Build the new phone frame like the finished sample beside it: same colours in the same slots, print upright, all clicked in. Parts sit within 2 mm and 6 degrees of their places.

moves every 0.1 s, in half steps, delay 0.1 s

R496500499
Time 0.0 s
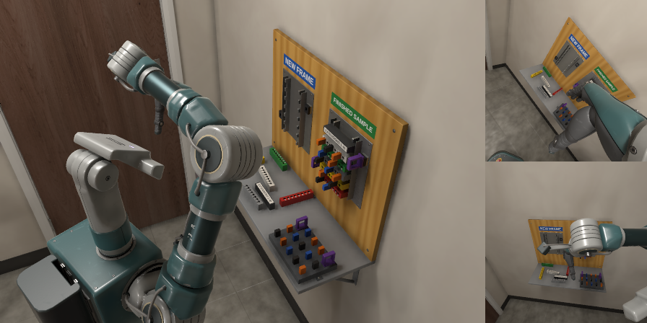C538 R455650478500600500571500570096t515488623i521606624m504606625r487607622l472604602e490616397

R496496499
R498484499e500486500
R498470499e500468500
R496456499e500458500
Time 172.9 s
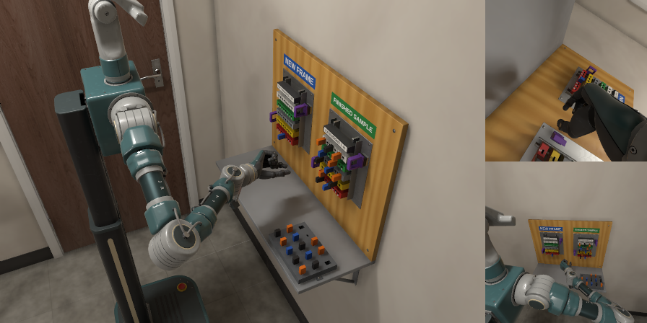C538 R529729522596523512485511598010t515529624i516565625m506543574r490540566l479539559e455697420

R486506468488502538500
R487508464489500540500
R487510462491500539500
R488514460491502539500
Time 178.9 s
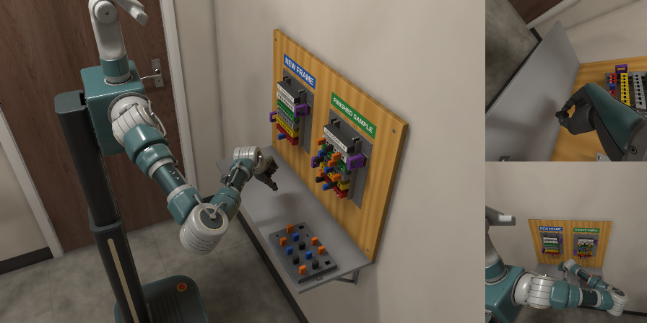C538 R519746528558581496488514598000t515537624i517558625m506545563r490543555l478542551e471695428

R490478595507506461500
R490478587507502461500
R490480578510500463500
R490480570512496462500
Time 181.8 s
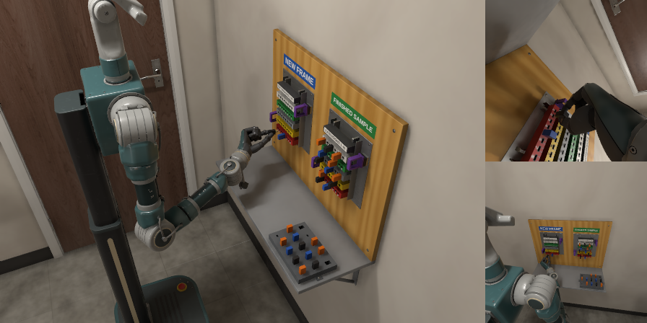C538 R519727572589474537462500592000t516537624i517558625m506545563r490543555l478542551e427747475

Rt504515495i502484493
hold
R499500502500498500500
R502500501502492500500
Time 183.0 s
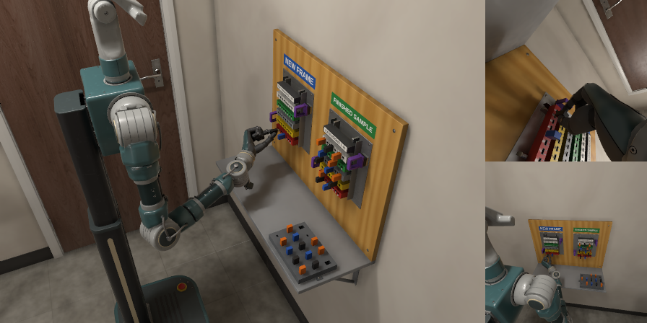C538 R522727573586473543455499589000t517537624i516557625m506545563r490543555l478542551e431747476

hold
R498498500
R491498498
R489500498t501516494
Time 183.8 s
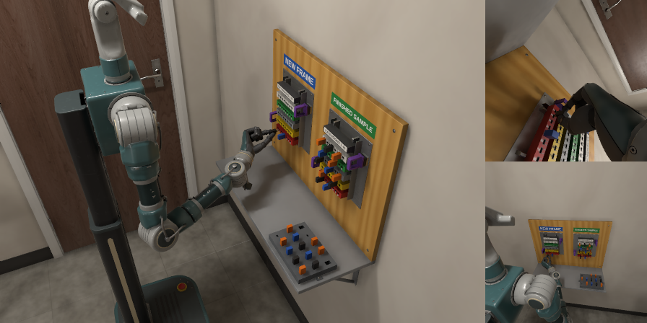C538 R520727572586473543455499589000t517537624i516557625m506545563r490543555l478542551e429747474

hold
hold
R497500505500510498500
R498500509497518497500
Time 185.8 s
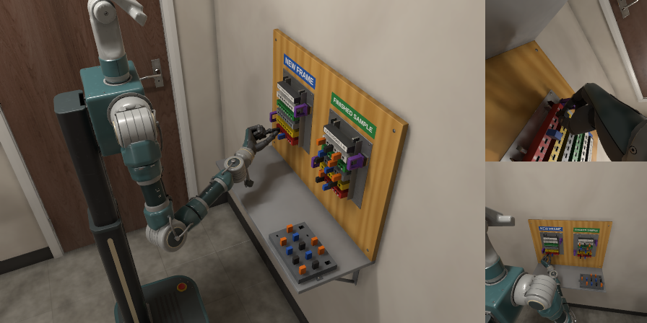C538 R524727574589472536464506593000t515537624i516557625m506545563r490543555l478542551e436746473

R512496507
R510496506
R505498503
R498498500
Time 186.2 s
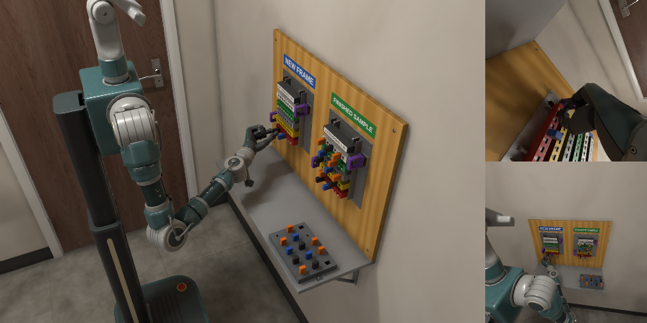C538 R524727574589472536464506593000t515537624i516557625m506545563r490543555l478542551e437746473

R496498501
R494498499
hold
hold
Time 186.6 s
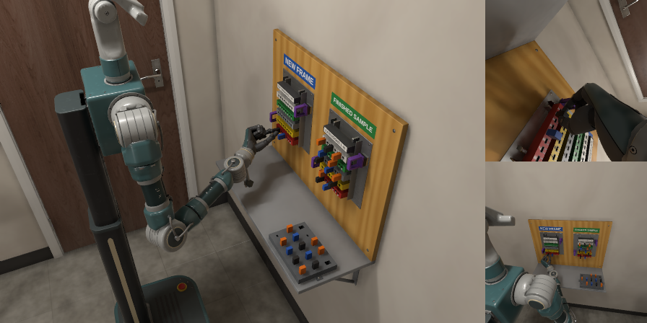C538 R524727574589472536465506593000t516536624i516557625m506545563r490543555l478542551e436746472

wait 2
Rt500508497i501492497
Rt499500500i500499500
R496500501t500499500i500501500
R494500501t500499500i500502500
R485498495t500498500i500502500
R473496492t500498500i500503500
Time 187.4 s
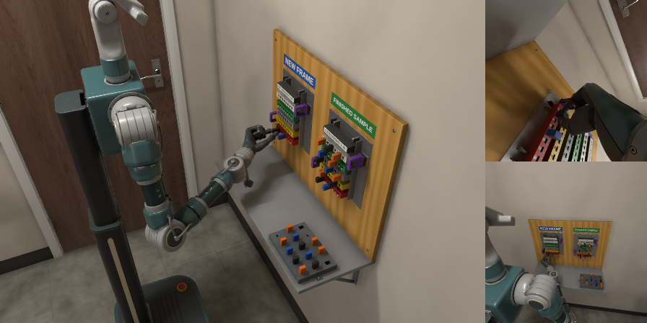C538 R523727574589472536464506593002t516534625i516559625m506545563r490543555l478542551e435746473

R472492494497502505500t500496500
R477492491495506512500t500496500i499503500m500499504r500499502l500500502e619438397
R487496479493508514500r500498506l501498505e630420405
R487502470489510521500i499502500m500498505r500498504l501497505
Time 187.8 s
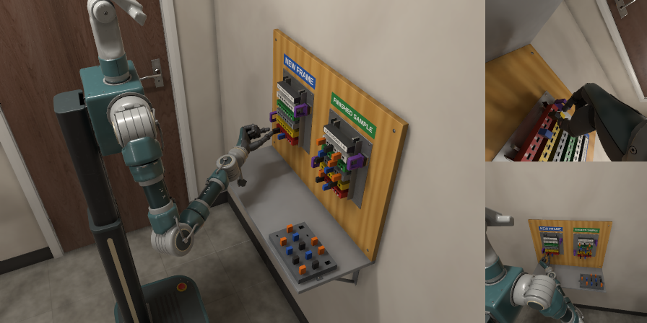C538 R518726572591476534466506594007t516531625i516562625m506544564r490543556l478542551e446740460

R483498465484514528500m500500506r500498507l501498505
R484500461483514531500m500500505l500500503
R491500455483514533500m500501504r500499504l500500502
R500502449483514533500r500500502l500500502
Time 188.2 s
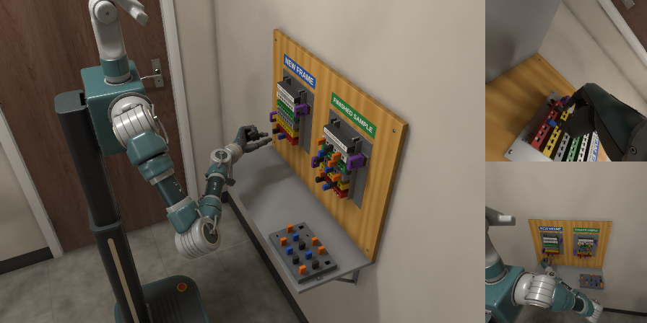C538 R516727565596496527473510596009t515529625i515564625m506543571r490540564l479539558e464725448

R507504443483512533500m500500502
R512506438485512532500
R517504432485512532500
R522506427486512534500
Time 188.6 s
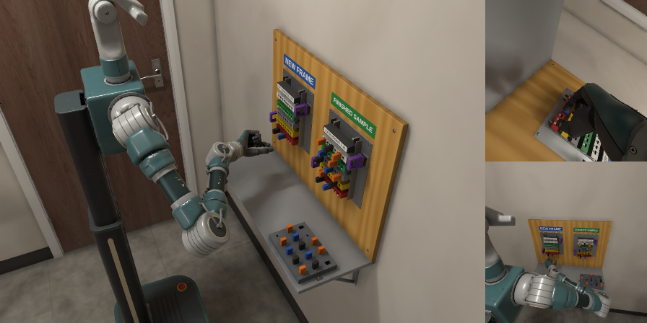C538 R518729552596522517479516596009t516529625i515564625m506543573r490540566l478539559e471713440

R527508424486512534500
R531510416488512534500
R534512412488510536500
R535512407488508536500
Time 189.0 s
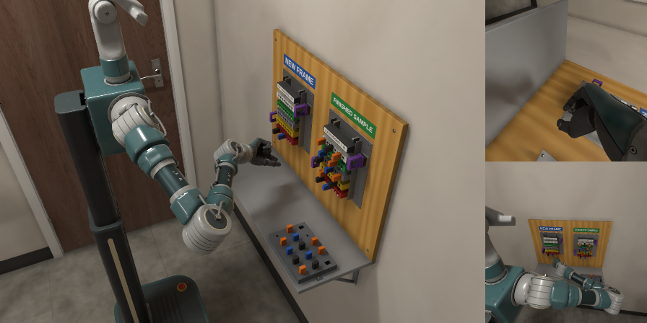C538 R525732532587549505483521596009t516529625i515564625m506543574r490540566l478539560e472691427

R537512405490508535500
R536510401492508537500
R536510399494506536500
R534510399498504535500
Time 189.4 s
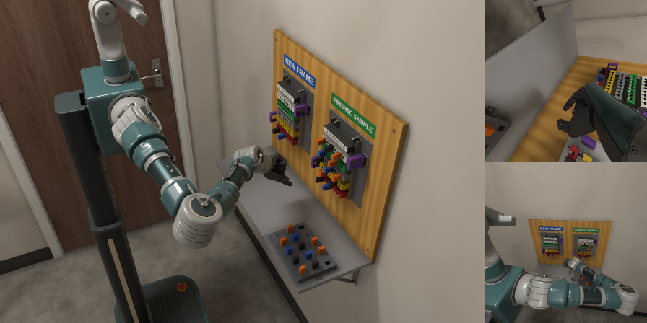C538 R531735513574568497482524595009t516529625i515564625m506543574r490540566l478539560e468679420

R531510398500502535500
R527510397502498534500
R525512397504496534500
R521516398508494533500
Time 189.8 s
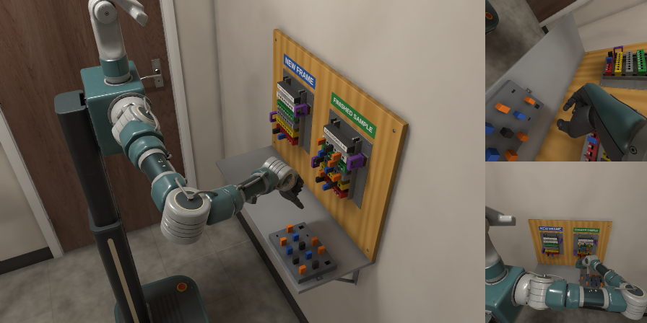C538 R538738491554584496478519596009t516529625i515564625m506543574r490540566l478539560e463671416

R519522397512492532500
R517530399515488529500
R517536408519484526500
R516540422519484520500
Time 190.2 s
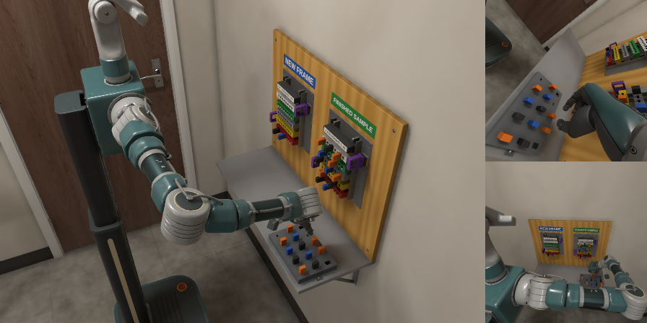C538 R542743468533594506469505595009t516529625i515564625m506543574r490540566l478539560e464673417

R517540441516486515500
R511532460511490510500
R506524474507492504500e534526531
R503514485503496503500
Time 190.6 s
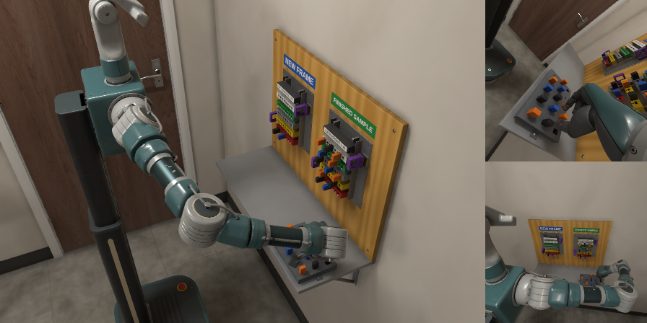C538 R546751455521596521460489591009t516529625i515564625m506543574r490540566l478539560e472683424

R502506491500498502500
R499504496
hold
hold
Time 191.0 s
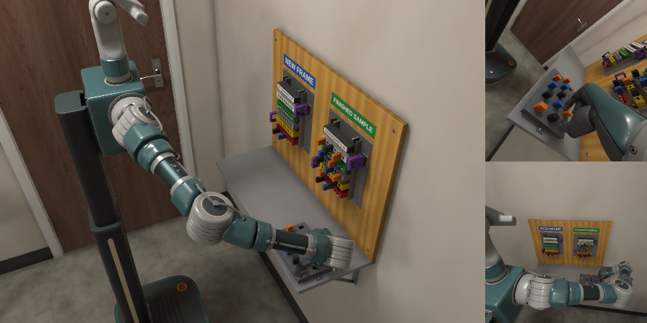C538 R547754453519595524458486590009t515529625i515564625m506543574r490540566l478539560e475684427

hold
R497498503
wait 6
R495506503
R494514501502500500500
R494520501
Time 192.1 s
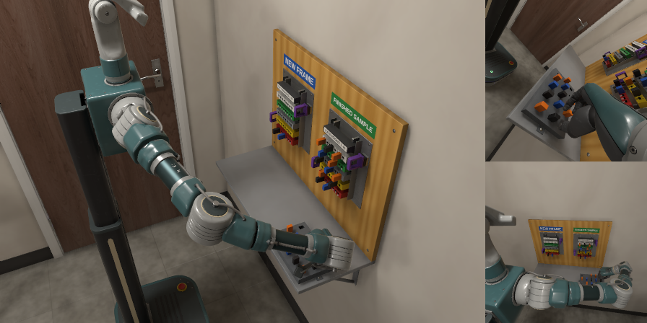C538 R547755453519595523458486590009t516529625i515564625m506543574r490540566l478539560e475685427

R496522501
R497520503
R497516503
R496508501
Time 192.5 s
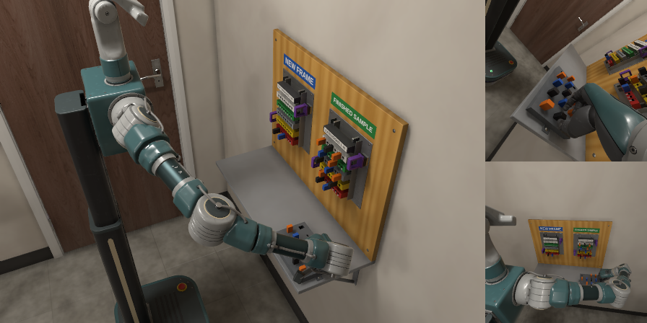C538 R547760453519595524458485589009t516529625i515564625m506543574r490540566l478539560e476687429

R496502501
hold
Rt499504500i500498500
Rt499506500i500496501
hold
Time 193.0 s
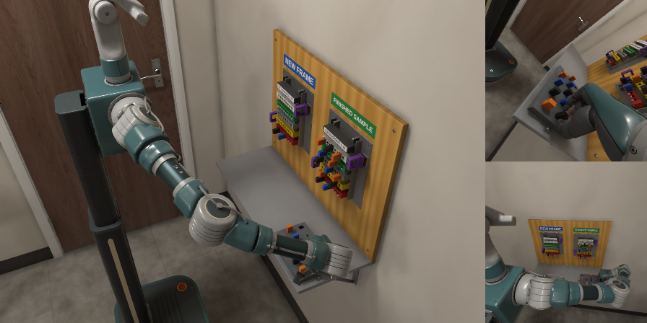C538 R547761453519595524458486589008t515530625i515564625m506543574r490540566l478539560e477688429

Rt500506500i501494500
Rt500505500i501492500
Ri501493500
Rt501506497i501492497
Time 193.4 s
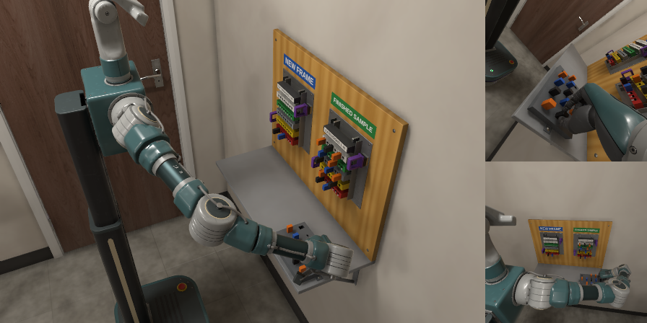C538 R547761453519595524458486590000t515536625i516559627m506543574r490540566l478539560e477688429

Rt501513495i502487494m500500497r500500497l500500498
Rt502520492i503483492l501500497
Ri503484493m500500497r500500497
Rt503519493i503483493m500500497r500500497l501501498
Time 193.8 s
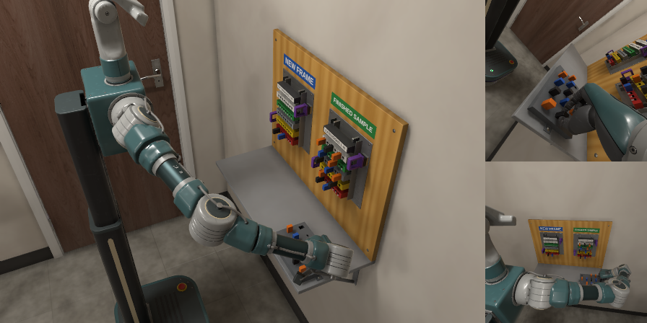C538 R547761453519595524458486590000t514536624i516557626m506543572r490540564l479540558e477688429

Rm500500497r500500497l501500498
Rt503518494m500500497r500500497l500500498
R496496501
R496486501m500500497r500501497l500500498
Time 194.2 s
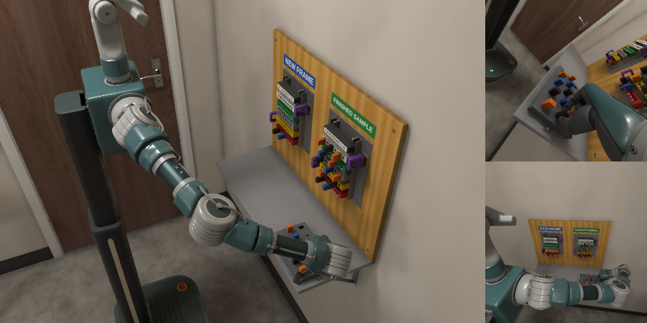C538 R547761453519595524458486590000t514536624i516557626m507543568r491540560l479540555e476688429

R497474503
R495464505497504497500m500500497l500501498
R494462508492510492500m500501497r499501498l500501498
R491456513488514484500
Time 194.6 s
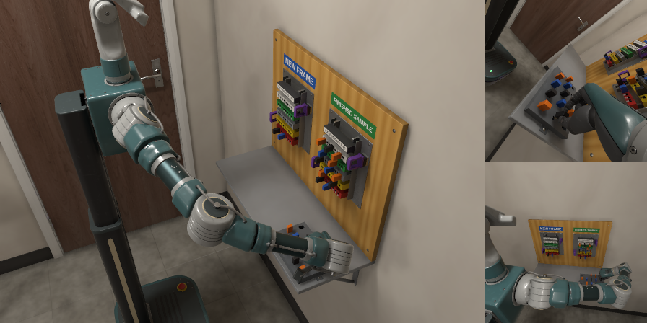C538 R547756453520595523459487590000t515537624i516557626m507544565r491541558l479540553e475685427

R487450524485518479500
R480446538483518473500m500501499r500502499l500501499
R475446551482516469500
R470448565484512467500
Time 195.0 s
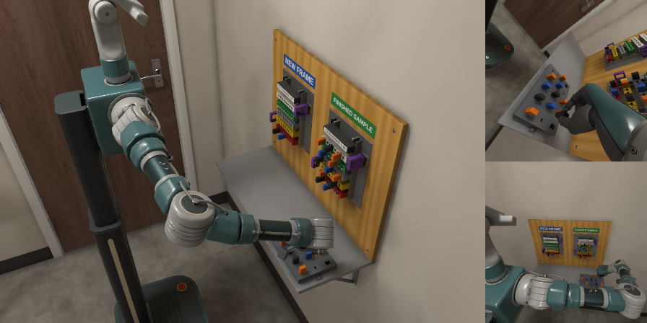C538 R545745458538592507471505595000t515537624i516557626m507545563r490542556l478541551e461669415

R467452578488508466500
R464456589492502465500
R461458594495498462500
R461464594499496463500
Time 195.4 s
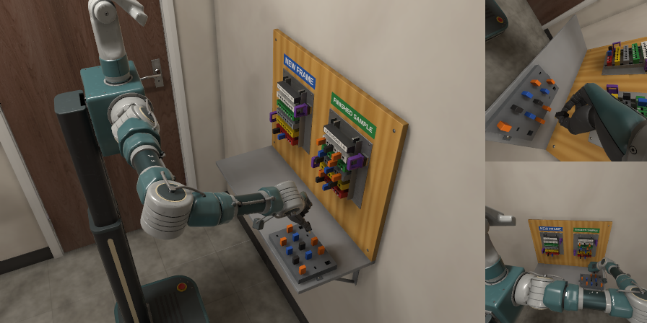C538 R540736472557582497478519596000t515537624i516557626m507545563r490543556l478542551e455661412

R462470591502492467500
R467476586503490470500
R470480579506490472500
R471484575508490471500
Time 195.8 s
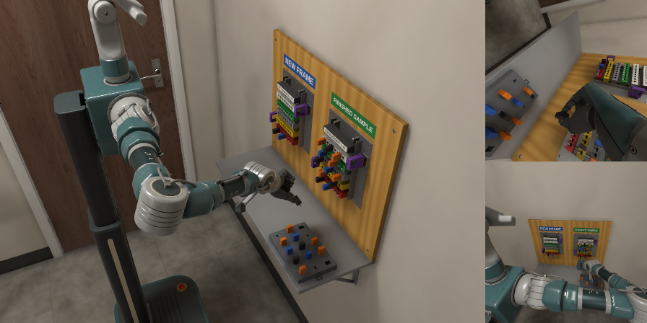C538 R533729491576565500479524595000t515537624i516557626m507545563r490543556l478542551e453659412

R470486571508488471500
R471488569510486473500
R475488568512486472500
R478490565512486474500
